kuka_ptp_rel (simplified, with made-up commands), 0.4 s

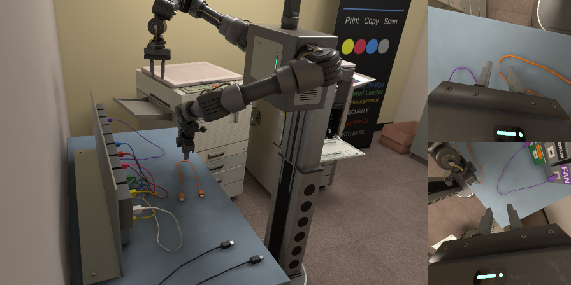R joints 125 47 -118 114 -74 21 86, 481 -321 392, 3 8 -100, 94 -34 0, 32. L joints 67 -16 -113 68 -42 -6 -10, 384 -202 50, -9 -41 -91, 0 91 -42, 32. Torso joints 919. Base. Camera 828 1154 789, -36 -83 -43, -93 37 6

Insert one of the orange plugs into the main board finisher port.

R: PTP_REL {A1 0.00, A2 0.07, A3 -0.03, A4 -0.03, A5 0.00, A6 0.00, A7 -0.09}
L: PTP_REL {A1 8.75, A2 -1.55, A3 4.52, A4 6.50, A5 -14.72, A6 1.98, A7 10.51}
